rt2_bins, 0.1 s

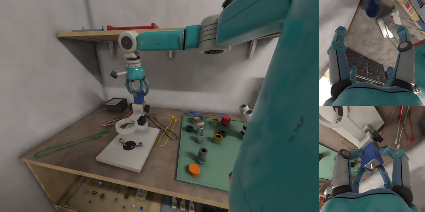R 534 -437 233, 9 -17 -98, 38 -91 19, 47, tips 0 -30 123, 31 0 123, 0 30 123, -31 0 123. L 374 303 546, -5 0 -100, 28 -96 -2, 126, tips 0 73 123, 73 0 123, 0 -73 123, -73 0 123. Base. Head -53 24. Camera 132 -73 402, 55 -73 -41, -80 -61 0

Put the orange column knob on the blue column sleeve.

0 128 128 137 128 128 128 159 128 128 128 128 128 128 128 128 128 128 128 128 128 128 128 128 128 128 0 128 128 128 128 128 128 128 128 128 128 128 128 128 128 128 128 128
